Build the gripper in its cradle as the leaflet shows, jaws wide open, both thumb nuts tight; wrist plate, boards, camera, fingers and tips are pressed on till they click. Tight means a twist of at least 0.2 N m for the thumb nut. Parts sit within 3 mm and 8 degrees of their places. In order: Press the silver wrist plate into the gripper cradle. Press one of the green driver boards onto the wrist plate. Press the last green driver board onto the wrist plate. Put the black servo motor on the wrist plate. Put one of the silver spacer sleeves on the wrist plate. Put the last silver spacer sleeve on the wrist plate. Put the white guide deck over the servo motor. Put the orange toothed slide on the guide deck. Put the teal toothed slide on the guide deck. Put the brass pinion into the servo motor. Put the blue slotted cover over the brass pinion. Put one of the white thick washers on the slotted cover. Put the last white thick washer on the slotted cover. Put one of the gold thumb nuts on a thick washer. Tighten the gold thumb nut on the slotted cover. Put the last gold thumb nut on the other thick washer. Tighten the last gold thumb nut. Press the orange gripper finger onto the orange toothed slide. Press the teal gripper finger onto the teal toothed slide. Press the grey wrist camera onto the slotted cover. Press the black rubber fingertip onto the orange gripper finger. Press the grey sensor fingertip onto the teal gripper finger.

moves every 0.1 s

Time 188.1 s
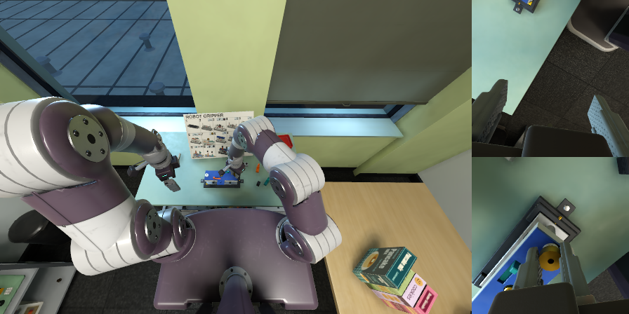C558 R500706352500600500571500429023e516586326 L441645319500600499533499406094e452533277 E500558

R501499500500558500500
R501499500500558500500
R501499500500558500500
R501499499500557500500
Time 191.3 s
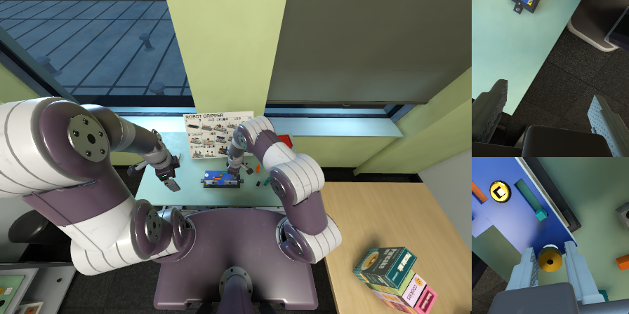C558 R500706352500600499532501595033e516586326 L441645319500600499533499406094e452533277 E500558

R500499499500453500467
R500499499500476500500
hold
hold
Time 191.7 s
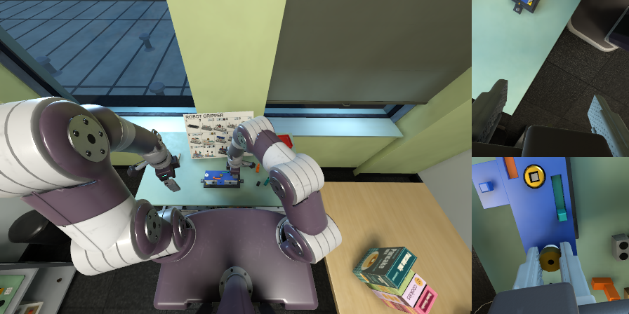C558 R500706352500600499501501600023e516586326 L441645319500600499533499406094e452533277 E500558

R501499499501512500500
R501499499501534500500
R501499499500550500500
R501499499500555500500
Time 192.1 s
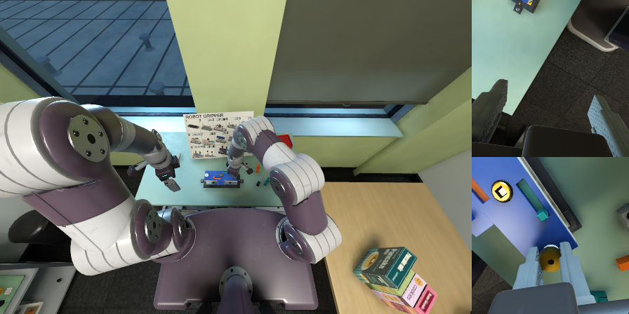C558 R500706352500600499550501587023e516586326 L441645319500600499533499406094e452533277 E500558

R501499499500555500500
R501499499500555500500
R501499499500555500500
R501499499500555500500
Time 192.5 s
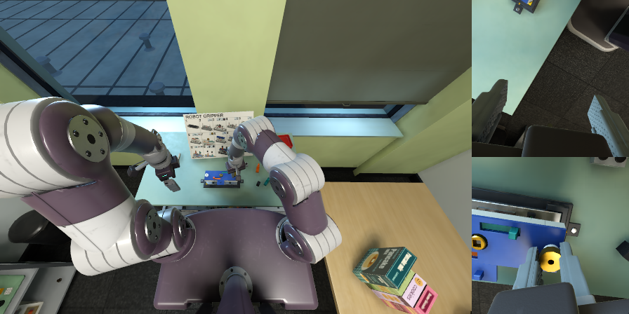C558 R500706352500600499597500524023e516586326 L441645319500600499533499406094e452533277 E500558

R501499499500555500500e501502497 Le500499500
R501499499500555499500
R501499499500555499500
R501499499500555500500
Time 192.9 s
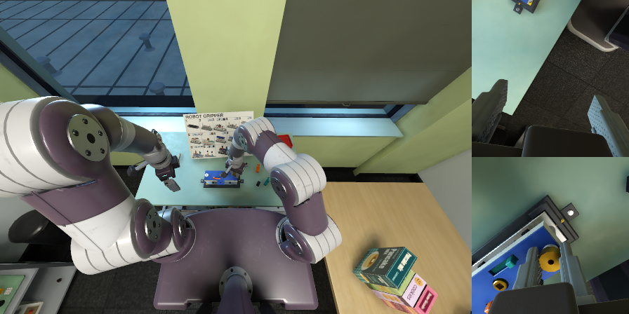C558 R500706352500600500585500447023e516586326 L441645319500600499533499406094e452533277 E500558

R501499499500551500500
R500499499500544500500
R500499499500536500500
R500499499500530500500
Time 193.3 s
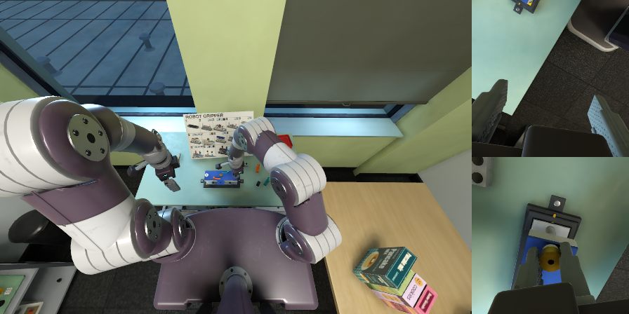C558 R500706352500600500539500408023e516586325 L441645319500600499533499406094e452533277 E500558

R500499499500520500500
R500499499500510500500
hold
hold
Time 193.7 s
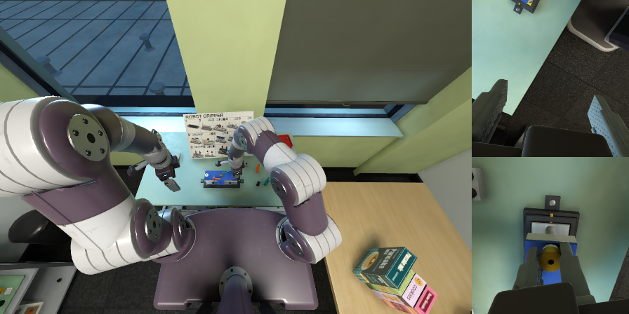C558 R500706352500600500526500403023e516586325 L441645319500600499533499406094e452533277 E500558

R500499499500514500500
R501499499499529500500
R501499499499535500500
R501499499500533500500
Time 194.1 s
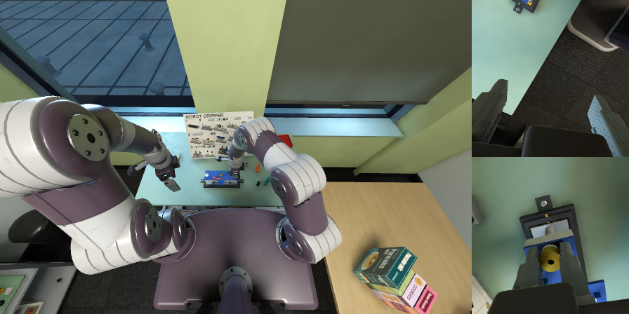C558 R501706352500600500488500401023e516586326 L441645319500600499533499406094e452533277 E500558

R501499499500521500500
R500499499500509500500
hold
hold
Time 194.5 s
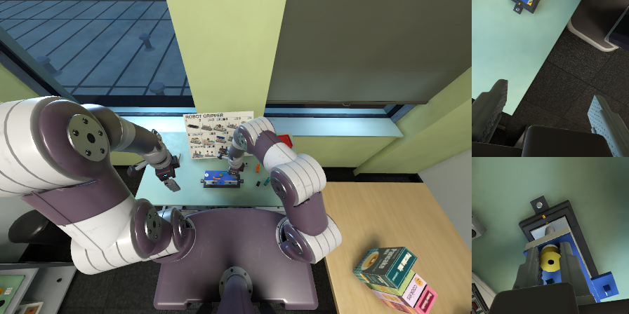C558 R500706352500600500475500403023e516586325 L441645319500600499533499406094e452533277 E500558

R501499499500516500500
R501499499500529500500
R501499499500523500500
hold
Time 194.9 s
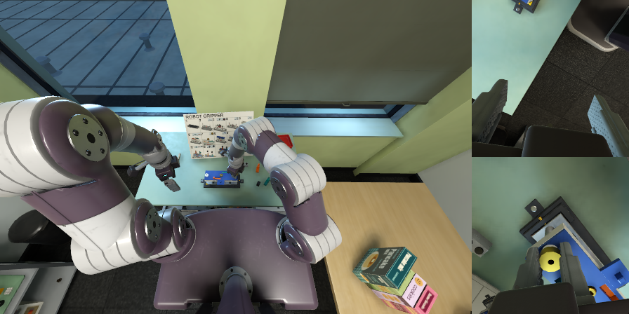C558 R501706352500600500451500413023e516586325 L441645319500600499533499406094e452533277 E500558

R501499499500503500500
hold
hold
R501499499500510500500
R501499499500517500500
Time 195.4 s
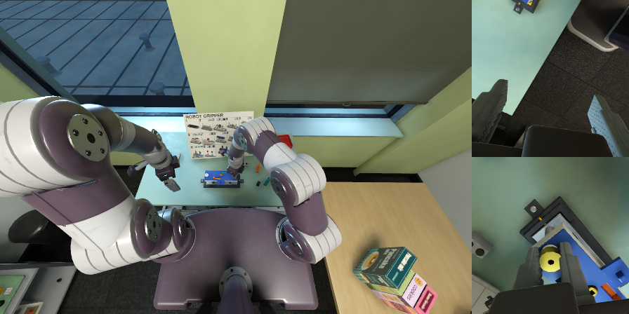C558 R500706352500600500446500416023e516586325 L441645319500600499533499406094e452533277 E500558

R501499499500514500500
hold
hold
R501499499500502500514
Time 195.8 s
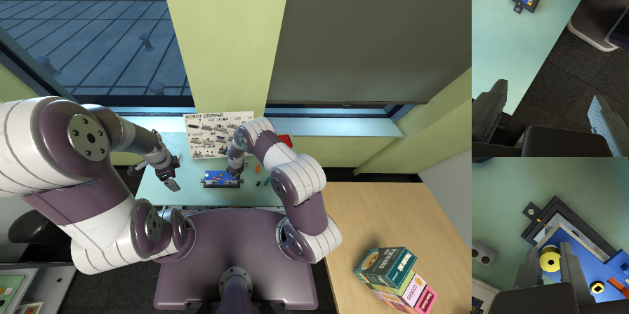C558 R500706352500600500438500422023e516586325 L441645319500600499533499406094e452533277 E500558

hold
hold
R500499499500501500500
R500498499 L500499498
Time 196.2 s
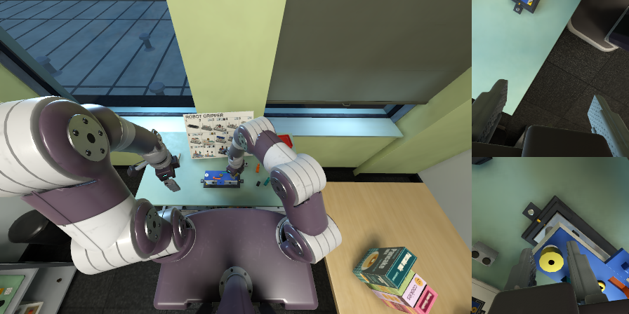C558 R500706352500600500436500423037e516586325 L441645319500600499533499406094e452533277 E500558

R501491499 L495499494500498500500
R504484499500498500500 L489499489500495500500
R515484495500489500500 L483499485500491500500
R529489491500479500500 L479499483500488501500
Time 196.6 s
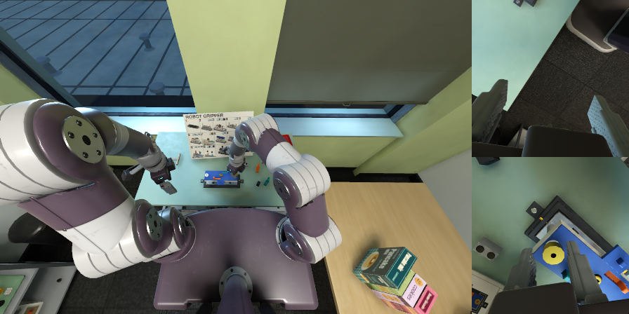C558 R503701352500600500441500419037e518581324 L436645316501600499540499408094e451533275 E500558

R538495489500470500500 L482499484500490501500
R541498490500464500500 L488499489500494501500
R542501489500460500500 L494499494500497501500
R540502490500459500508
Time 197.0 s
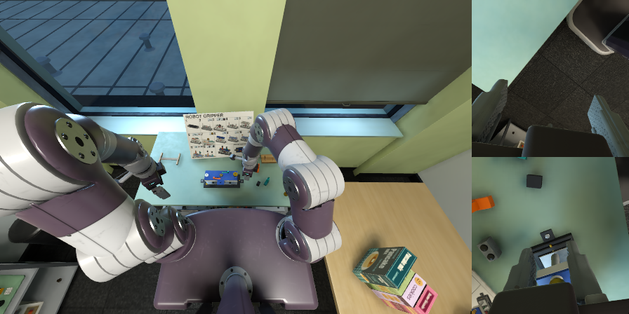C558 R519700348499600500487500401037e528577325 L430645311501600500549499413094e451533273 E500558

R537503490500458499500
R536504490500457499500
R535504490500457499500
R535504491500457500500
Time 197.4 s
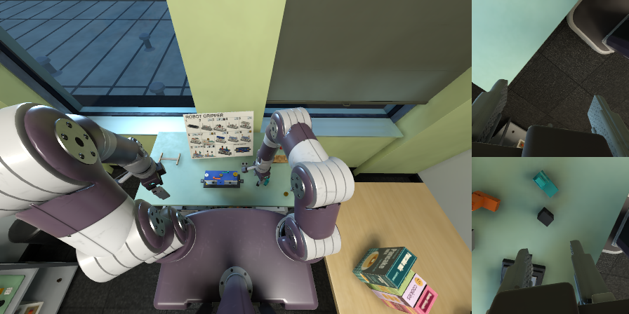C558 R534702344500600500547500412045e538577326 L430645311500600499549499413094e451533273 E500558

R535505491500456500500
R535506491500456499500
R535506490500457499500e526504499
R535507490500457500500e528506497 Le501501498
